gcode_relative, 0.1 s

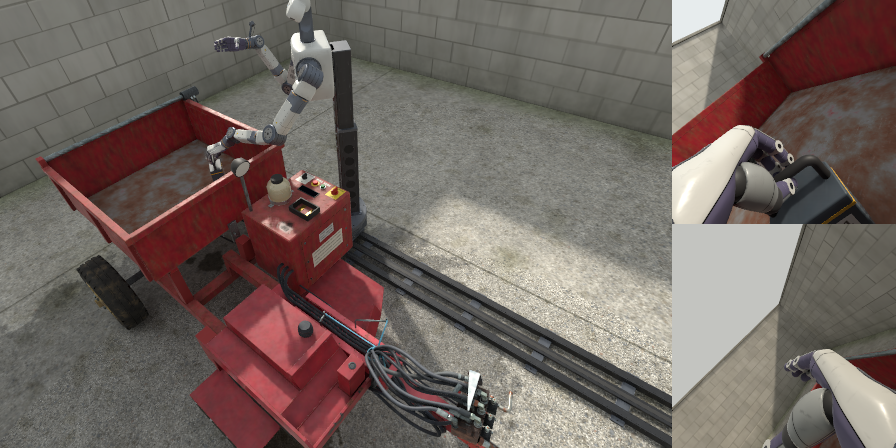R 475 -230 1346, 30 95 9, 93 -31 19, 96, tips 15 -12 123, 21 106 124, 4 106 125, -13 107 122, -28 104 102. L 679 28 810, 33 -4 -94, -94 -7 -32, 0, tips 18 -40 123, 26 -54 124, 5 -51 124, -12 -51 121, -28 -56 109. Base. Camera 189 2044 2092, -7 -72 -69, -99 16 -6

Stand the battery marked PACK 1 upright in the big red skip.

T2 G91 G1 X0.0 Y-0.2 Z-2.2
